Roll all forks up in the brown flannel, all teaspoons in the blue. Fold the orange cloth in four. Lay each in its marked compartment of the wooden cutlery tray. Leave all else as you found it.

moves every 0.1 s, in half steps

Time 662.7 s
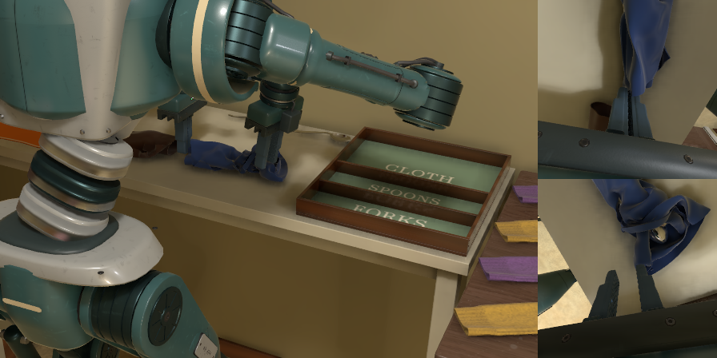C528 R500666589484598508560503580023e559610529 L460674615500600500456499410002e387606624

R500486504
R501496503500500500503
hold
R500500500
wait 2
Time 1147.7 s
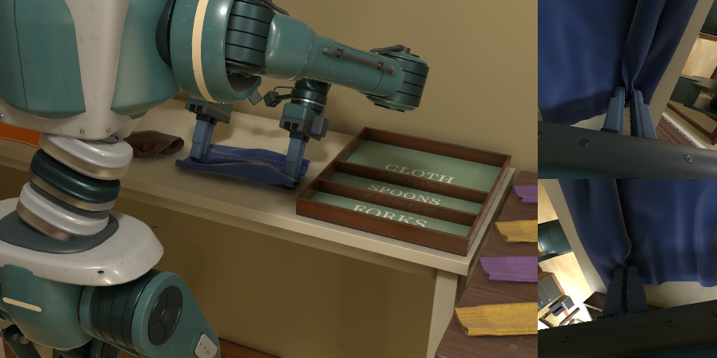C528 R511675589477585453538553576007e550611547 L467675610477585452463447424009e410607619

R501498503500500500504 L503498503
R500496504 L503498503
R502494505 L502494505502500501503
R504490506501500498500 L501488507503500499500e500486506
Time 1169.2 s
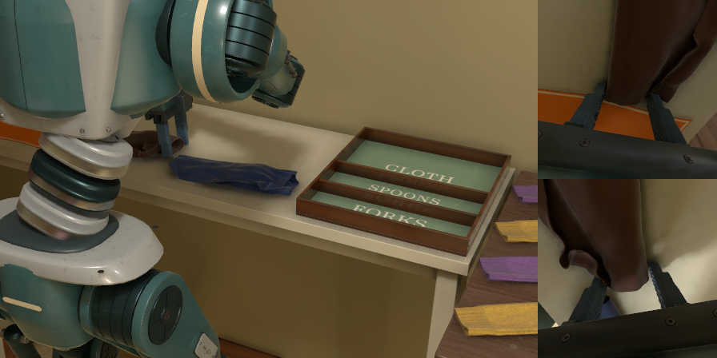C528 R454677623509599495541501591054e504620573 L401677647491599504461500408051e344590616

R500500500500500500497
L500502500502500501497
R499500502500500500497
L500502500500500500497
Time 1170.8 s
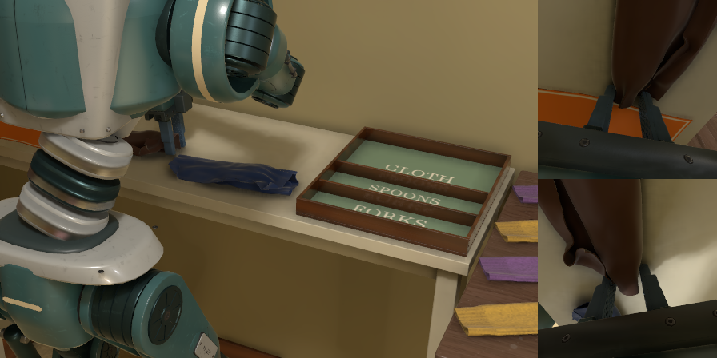C528 R454677623509599495541500591030e504620573 L401677647490599504461500408030e344590616

R500500500500500500497
L500502500500500500497
R501500503500500500497
L500502500501500498497
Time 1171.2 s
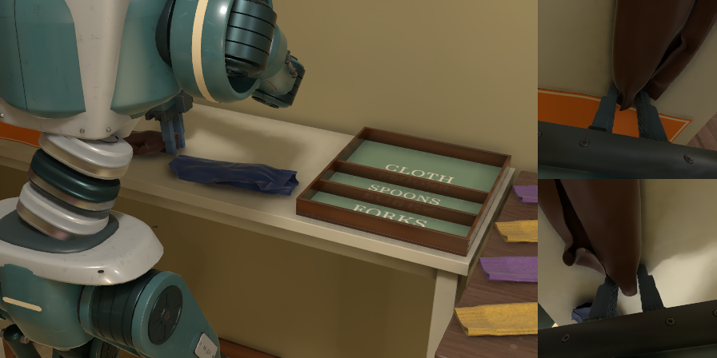C528 R455677623509599495541500591025e504620573 L401677647491599504461500408022e344590616

R500500500500500500497
hold
hold
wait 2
R500500500500500500497 L500502500500500500497
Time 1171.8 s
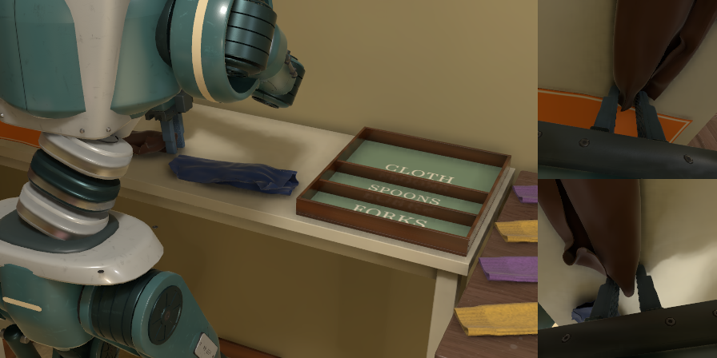C528 R455677623509599495541500591022e504620573 L401677647491600505461501408022e344590616

hold
R500500500500500500497
L500502500500500500497
R500502500500500500497
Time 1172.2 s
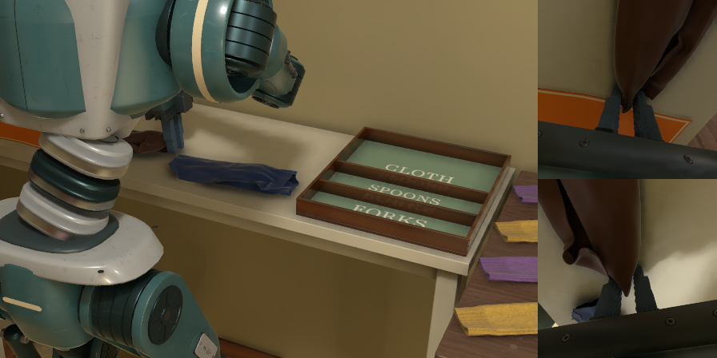C528 R455677623509599496541500591016e504620573 L401677647491600504461501408016e344590616

L500502500500500500497
R500500500500500500497
L500502500500500500497
R499500502500500500497
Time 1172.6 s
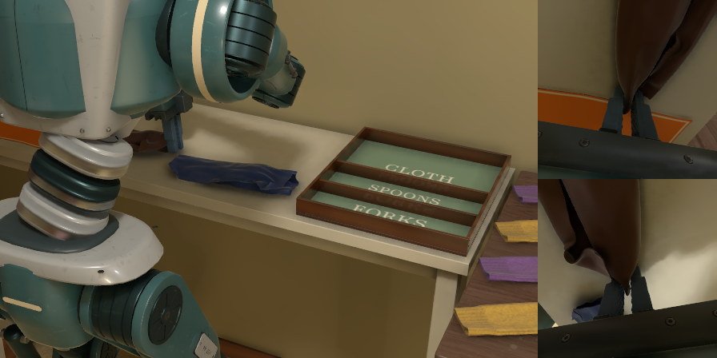C528 R455677623509599496541500591010e504620573 L401677647491600504461501408011e344590616

L500502500500500500497
R500502500500500500497
hold
hold
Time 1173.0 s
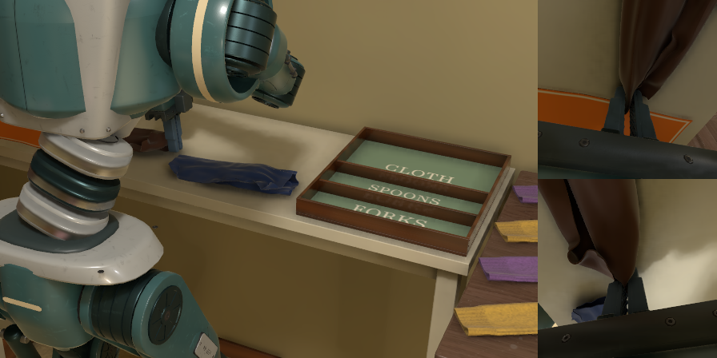C528 R454677623509599496541500591004e504620573 L401677647491600504461501408008e344590616

L498504499500500500497
L498502499500500500507
R500500500500500500507 L500502500500500500507
hold
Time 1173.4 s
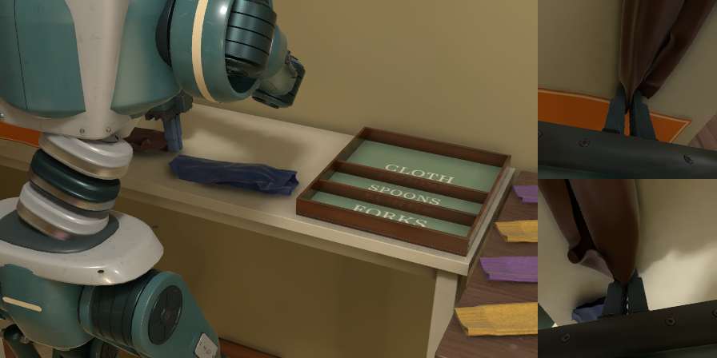C528 R454677623509599496541500591004e504620573 L401677647491600505461501408007e343590616

hold
hold
R500502500500500500504 L500504500499500502504
hold
R500500500 L500502500
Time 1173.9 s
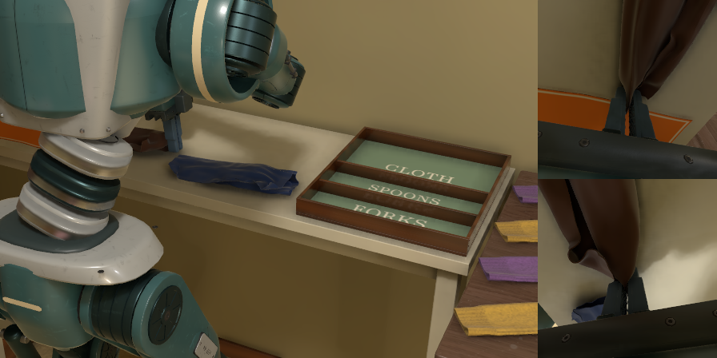C528 R454677623509599496541500591004e504620573 L401677647491599504461500408006e344590616

hold
R499496502 L499498502
R501490503 L501492503501502498500
R501486503 L500488504
R501484503501500503500 L502484505
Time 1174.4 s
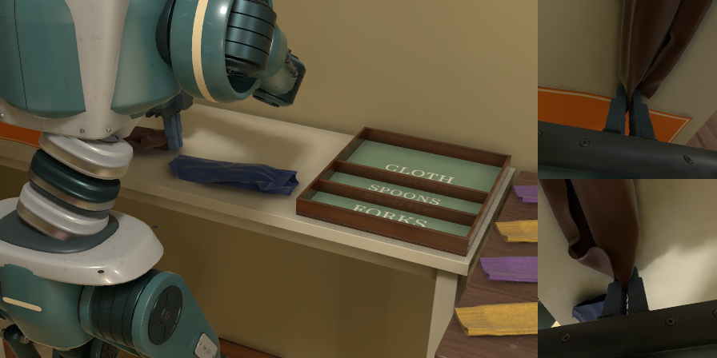C528 R455676623509599496541500591004e504620573 L401676647491600504460501408006e343590616

R501484503 L503482503498502499500
R503484503 L503484503
R501486503 L501488503
R501490503 L501492503501500498500
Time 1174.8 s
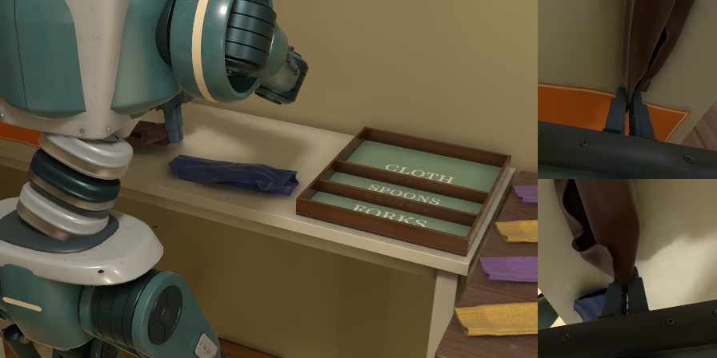C528 R455672624508600496541500591004e505618574 L401673648492600504459500409006e343589616

R500496500
hold
L500498500
hold
R502500501
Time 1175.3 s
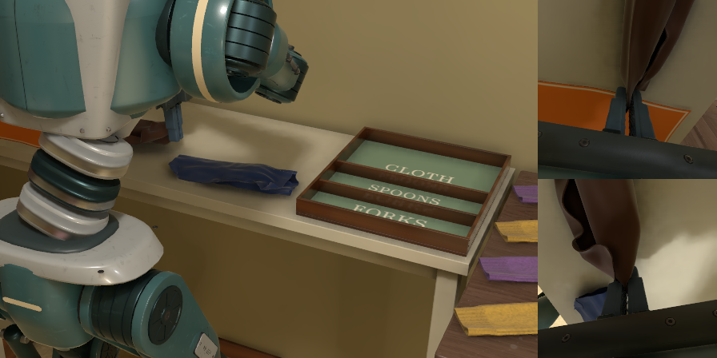C528 R455672624508600496541500591004e505618574 L401672648492600504459501409006e343588616

R505498504502500501500 L505500504
R510496508503502499500 L510498508503502499500
R516496513505502498500 L517496516505502498500e515492511
R524494516505502498500e516488502 L526494521506502496500e519494512
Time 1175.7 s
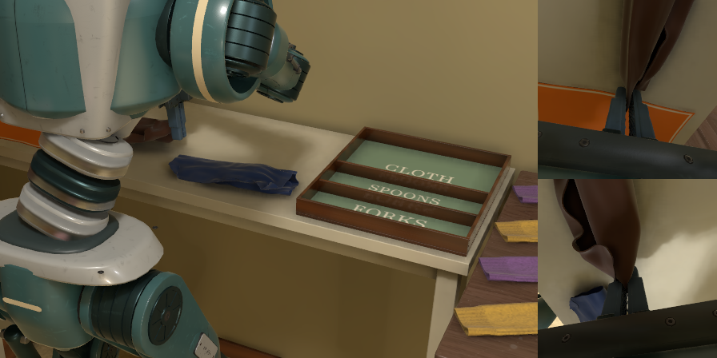C528 R457671625509600498542498591004e506618574 L403671650493600506458503409006e344588617

R529492518508502497500 L531492524508504497500
R532492522510502496500 L535494525508504497500
R537494521510502496500 L537496526509502495500
R537494520510502496500 L540494525510502496500
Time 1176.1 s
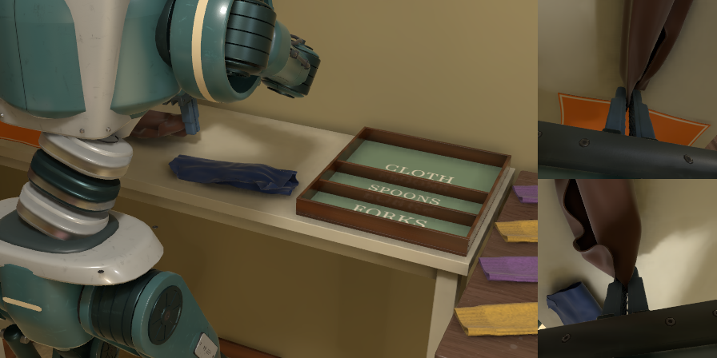C528 R463670629511599504543492590004e511616574 L410670655496599511457508410006e349588620

R539494516510502496500 L540494519510502496500
R539496511509502495500 L540496512510500496500
R545496507509500495500 L545496507511500494500
R550496503511500494500 L552496504511500494500
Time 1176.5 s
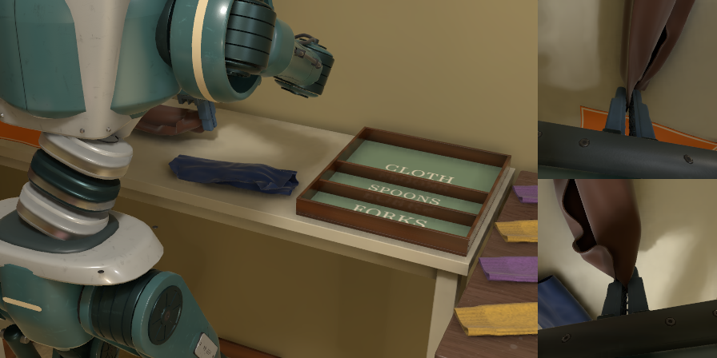C528 R473669633515598512543483588004e517615572 L420669659500598519457517412006e355589622

R559496498513500495500 L560496501511500494500
R565498494511500494500 L564498496511500494500e540500514
R568498493511500494500 L566498492514500493500
R568498491511500494500 L568496491514500493500
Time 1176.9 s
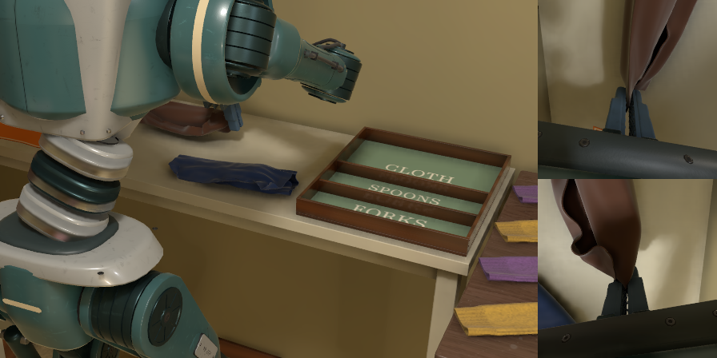C528 R485669632519596519543474587004e528615566 L432669658504596527458526413006e363590625

R565498488511500494500 L567498489511500494500
R565500490511500494500e549490464 L563500489513500495500
R560500490511500494500 L560500490513500495500
R557498489511500494500 L557500489511502494500
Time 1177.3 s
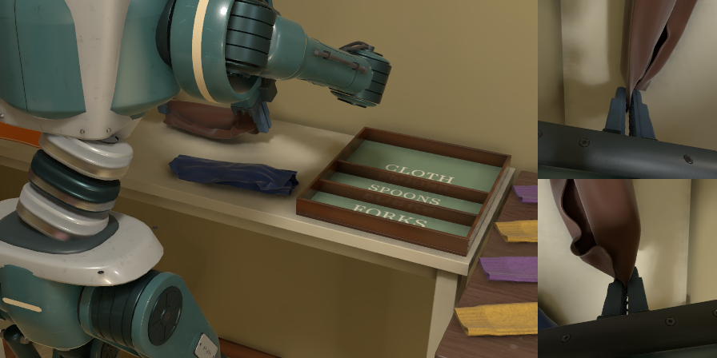C528 R501668630524593529541463584004e539614558 L449668656508593537459537416006e374592627

R558500485513500495500 L557500487511502494500
R558502485513500495500 L560500486514500493500
R561504484511500494500 L561502484514500493500
R561502484511500494500 L559502483514500493500e553510498
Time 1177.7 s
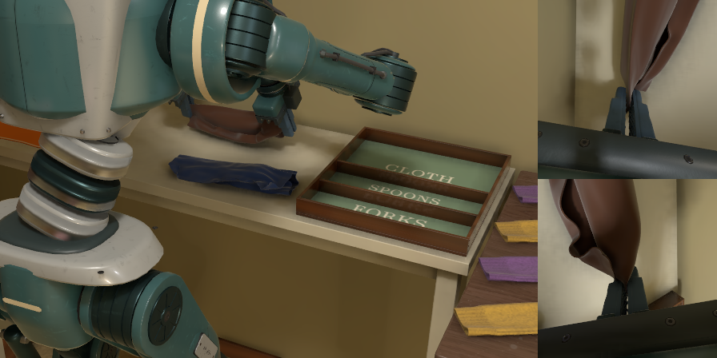C528 R514669627528588537539454580004e547613549 L462669653513588545461546421006e384596627

R556502484513500495500 L557502482511500494500
R553502483513500495500 L554502485511500494500
R547504485510500496500 L547504487511500494500
R539502488509500495500 L539502488509500495500
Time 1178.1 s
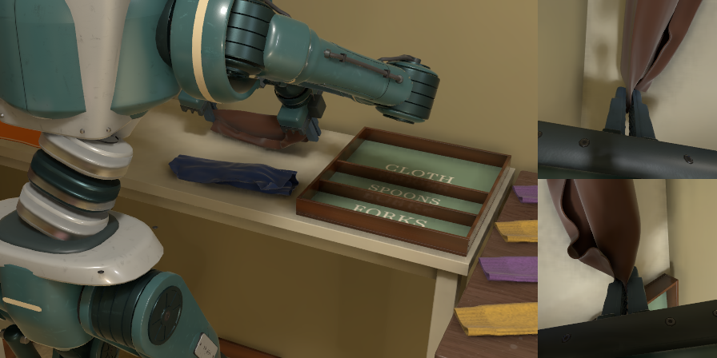C528 R526669623531584545537446575004e554612539 L473669649516583553463555425006e394598626

R527500492506500496500 L527502492505500498500
R517500496 L517500496505500498500
R507500499 L510500497
R503500499 L503500499
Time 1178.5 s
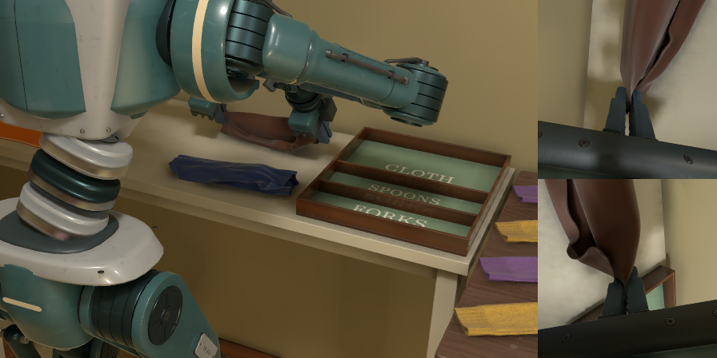C528 R531670622533582547536443574004e556612536 L478670648517581555464558427006e398600625

hold
hold
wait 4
R500502500 L498502499
R498506499 L499506497
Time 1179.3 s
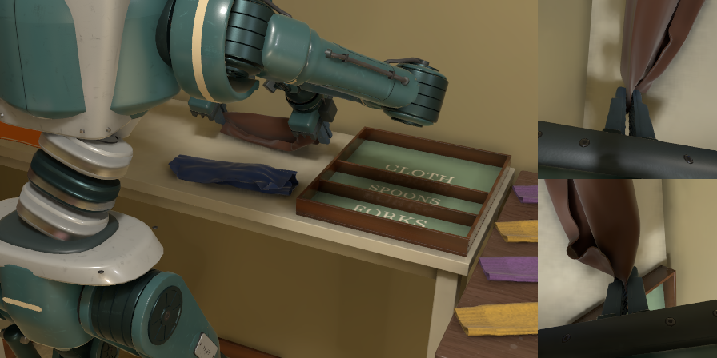C528 R531670622533582547536443574004e556612536 L478670648518581555464558427006e398600625

R497510497 L499510497
R497512497 L499512497
R499512497503500499500 L498512495
R498510495 L498510495
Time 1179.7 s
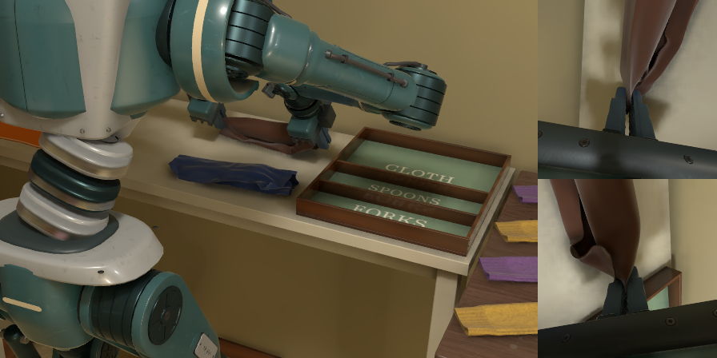C528 R530673621533581548536442573004e555613535 L477673647517581555464558427006e398601625

R497508492500500500500 L497508492
R497504492 L497506492
R496504490499500502500 L495504491499500502500
R494504489 L494502489497500501500
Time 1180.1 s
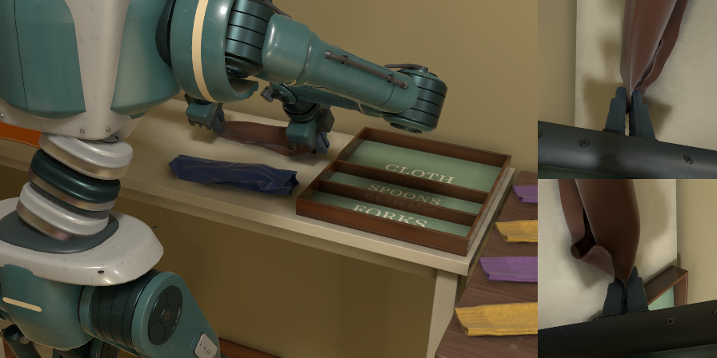C528 R529674619532582547537443574004e555614534 L476674645517582555464557426006e398602624

R494502489497500501500 L495502487
R495502487 L494504489497500501500
R495502487497500501500 L494504489
R494502489497500501500 L494502489497500501500
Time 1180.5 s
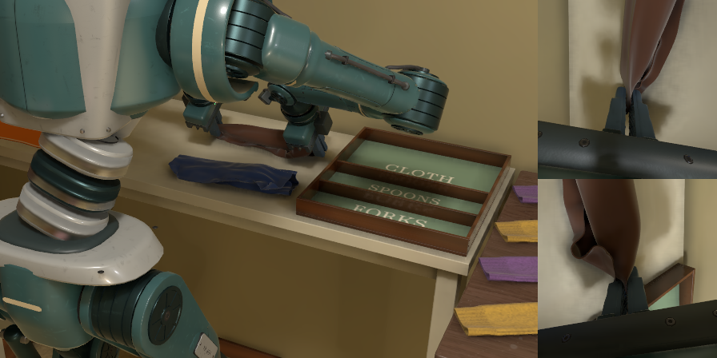C528 R528675617532583546537445575004e556614533 L475675643517583553463555425006e397602624

R496502490495500502500 L494502489495500502500
R496504490492500503500 L496504490492500503500
R497502492494500504500 L497502492494500504500e504492502
R496500494495500502500 L497502492495500502500
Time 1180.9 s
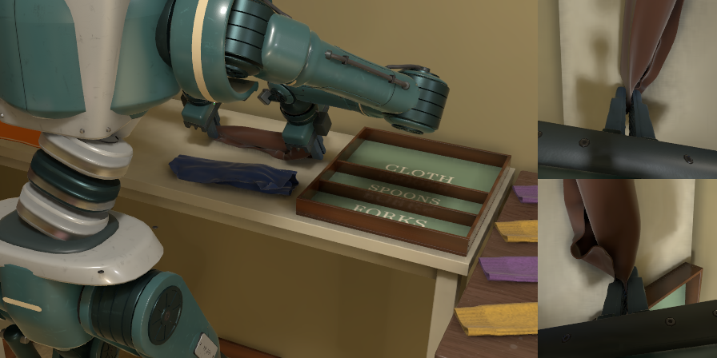C528 R527675615530586542538449577004e556614533 L474675641515586550462551423006e397602625

hold
L498502499499500502500
hold
hold
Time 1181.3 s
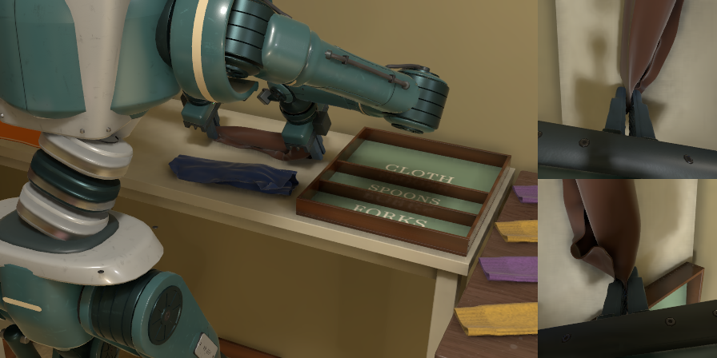C528 R527675614530586541538450578004e556614533 L474675640514586549462550422006e397601625

R500500500500500500510 L500502500500500500510
R500500500500500500505
R503500499500500500504 L498502499500500500504
R503498499 L496504500
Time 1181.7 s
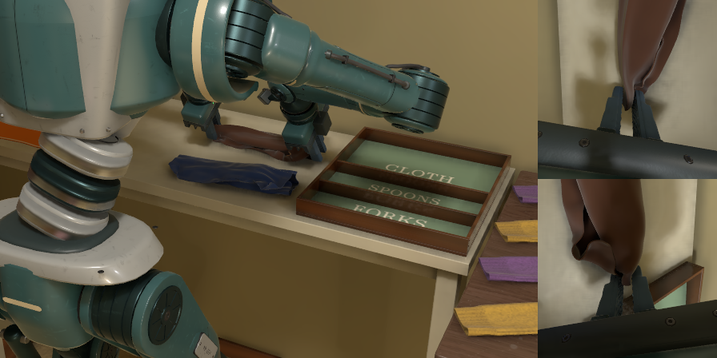C528 R527675614530586541538450578014e556613533 L474675640515586549462551423013e397601625

R503496499500500500508 L495500502499500502507
R503496499 L495498502
R503496497499500502503 L495496502498500499509
R504494495497500503500 L494496500496500500500
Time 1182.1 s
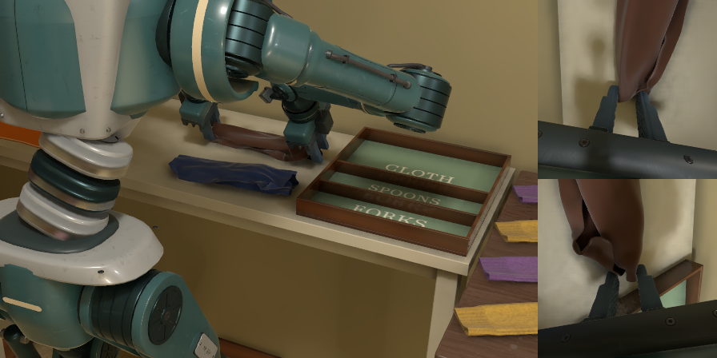C528 R528674614529586541538450578023e556613533 L473674641514586548462550422024e395601625

R507490494494500504503 L491494501492502503500
R507488492490498509500 L490488503488502504500
R506488492487498510500 L488486502485502505505
R506488492487498510500 L489486500483502504500
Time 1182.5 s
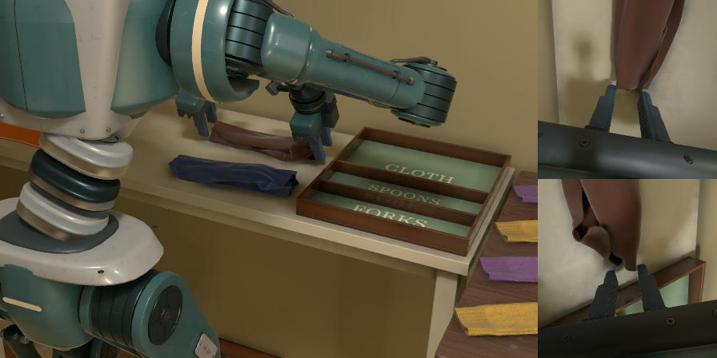C528 R529672612523591534540459582026e558610532 L471672641512591539459540418029e393599626

R504482491487498512503e507480503 L492482499481502503500
R501476492484500513500e508476507 L491476496481500505500
R499472491481500514500 L492472494481500505500
R497470490483498515500 L491472496479502504500
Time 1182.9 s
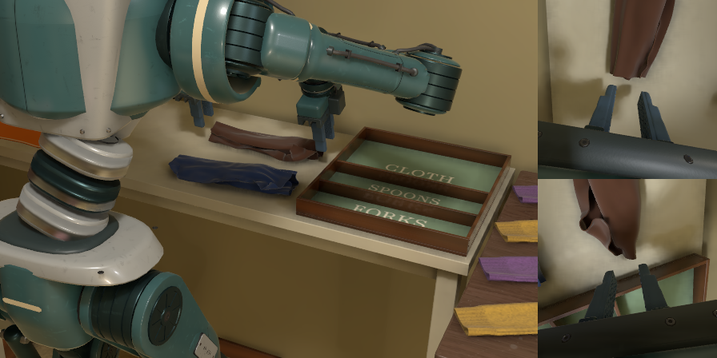C528 R529666610513597523543474587029e559606533 L469666640510596525458527413029e391596627

R499474491487498512503 L493476497481502503503
R500480496490500509500 L495482496486500503500
R499488497491500505500 L497488497490500503500
hold
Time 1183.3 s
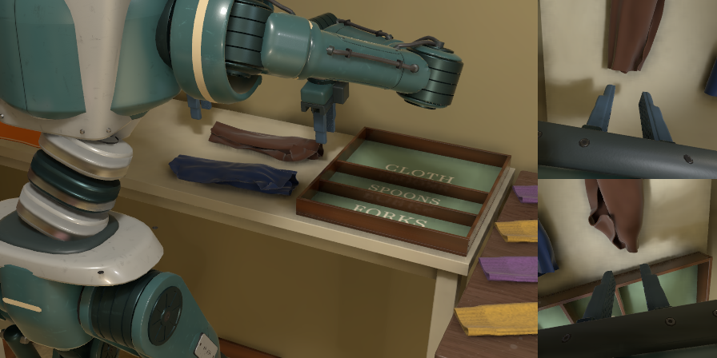C528 R529662609508598516544483588032e560604534 L468663639508598515457517412032e389594627

hold
hold
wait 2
R496500498 L490500503499500502509
R494498500499500502503 L474500505499500502517
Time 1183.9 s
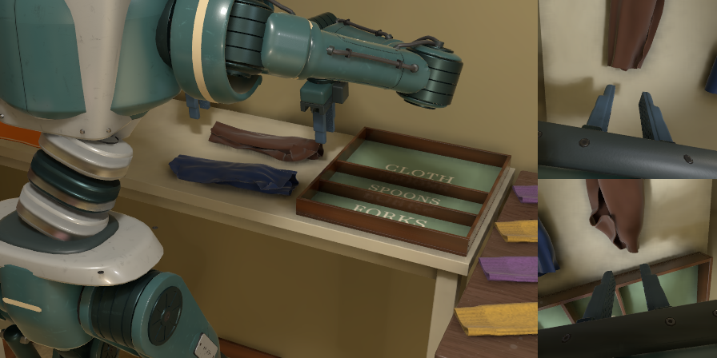C528 R529662609508599515543483588032e560604534 L466663639507599515457517411032e389594627

R488496497497500501500 L454500512497500501500e460490503
R484494498497500501500 L437502515495500502526
R479494498497500503500 L423502518492500503500
R476494496495500502500 L413504518491500505526
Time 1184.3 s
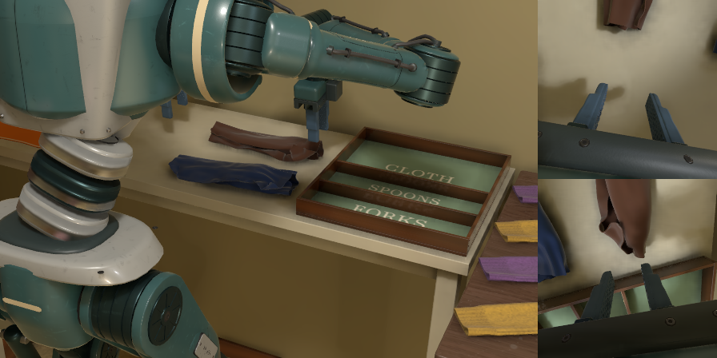C528 R525661608506599513544486589035e559604535 L451663643505599511456512411054e378592627

R471492497495500502500 L407504520492500503500
R468492498495500502503 L407504522492500503516
R468494498495500502500 L412502520492500503500e435490484
R468496498495500502500 L419502519494500504506e442490483
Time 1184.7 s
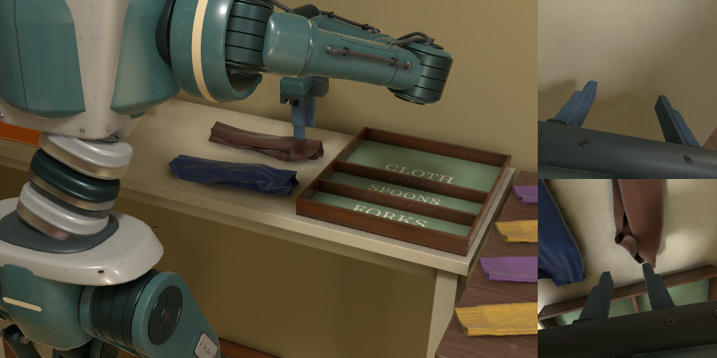C528 R518659608504599509544490589038e557604539 L431664647503600505456506410079e361591624

R470496499495500502500 L421506519497500503500e445490482
R471498501495500502500 L421512518497500503505
R471498501497500503500 L421514519495500502500
R469498502497500503503 L419516519495500502506
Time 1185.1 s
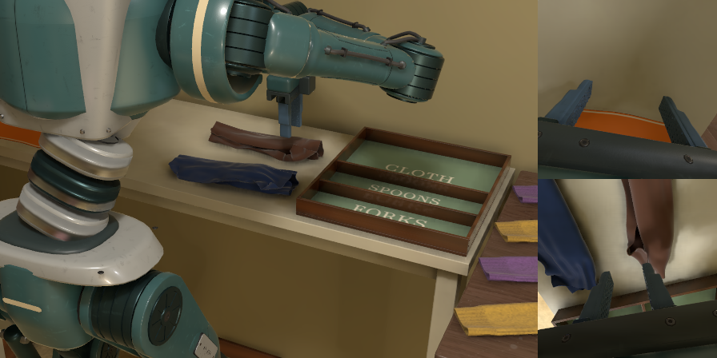C528 R511659608503600506544494590039e555605543 L414666651501600502456503410090e349590620

R464500503 L421520518
R461500506497500501500 L428522518497500501506
R460500507495500502500 L437524515
R460500507 L450522512499500502500
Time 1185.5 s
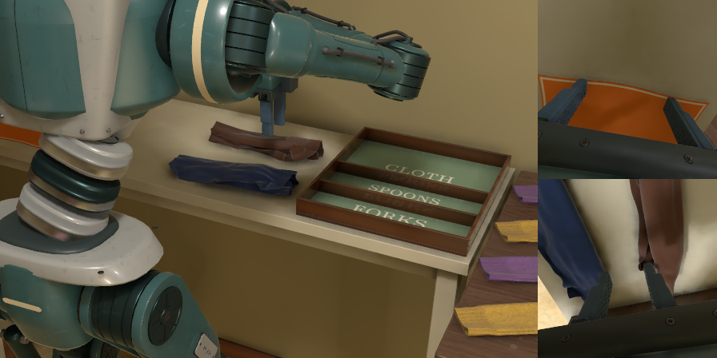C528 R503659609501600503544497590041e551607549 L399671655501600500456501410098e341591614

R460500507497500501500 L469520507499500502500
R463500506497500501503 L485520505
R469500507497500501500 L495520502
R474500505497500501500 L497520501500500500503
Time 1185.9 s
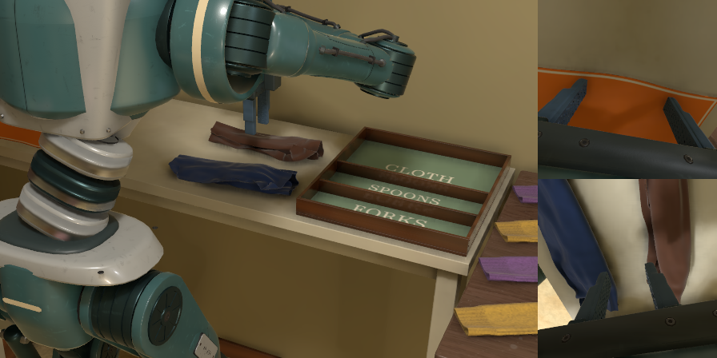C528 R496659610501600501544499590044e546608554 L395675656500600500456500410098e340592613

R481500503 L498516499
R488500504 L500510500
R493500501
L500504500
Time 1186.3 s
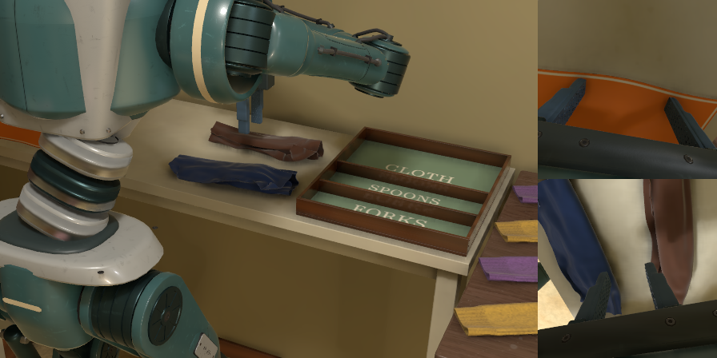C528 R492659611500600500544500590044e544608556 L395677656500600500456501410100e340593613

R500502500 L500504500500500500497
hold
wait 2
L503504497
L507504494
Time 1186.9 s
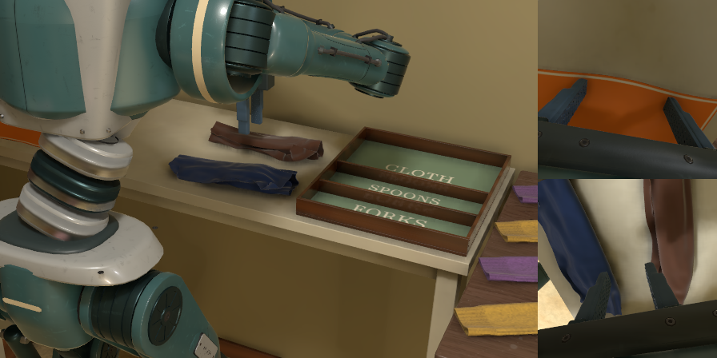C528 R492659611500600500544500590044e544608556 L395677656501600501456501410097e340593613

L513504490497500501503
L518504488e513496510
L522504488
L525504486500500500497
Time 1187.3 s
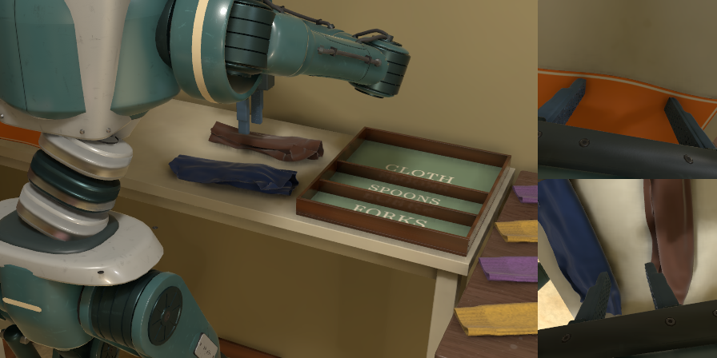C528 R493659611500600500544500590044e544608556 L399677654500600501456501410100e342592615

L527504483
L532504481
L539504479
L545504475
